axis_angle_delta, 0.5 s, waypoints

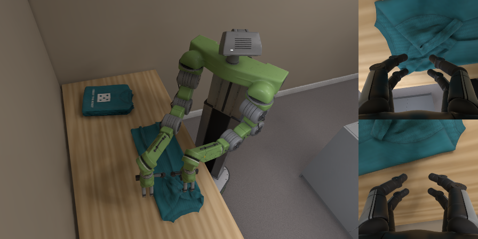R 617 -65 931, 1 0 -100, 71 71 0, 43, tips 19 -30 147, 18 30 147, -18 29 147, -18 -29 147. L 471 82 929, -1 -1 -100, -71 -71 1, 43, tips 18 30 146, 18 -30 146, -18 -30 146, -18 29 146. Base. Camera 1043 317 2100, -59 -33 -74, -57 82 8

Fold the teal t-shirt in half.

right position: -0.1 -0.1 0.0; rotation: 0.80 -0.59 -0.06 0.1; gripper: 4.3; thumb: 0.0 0.0 0.0; index: 0.0 0.0 0.0; middle: 0.0 0.0 0.0; ring: 0.0 0.0 0.0
left position: -0.1 -0.1 0.0; rotation: 0.95 -0.31 -0.06 0.1; gripper: 4.3; thumb: 0.0 0.0 0.0; index: 0.0 0.0 0.0; middle: 0.0 0.0 0.0; ring: 0.0 0.0 0.0
base: -1.1 -2.4 10.7
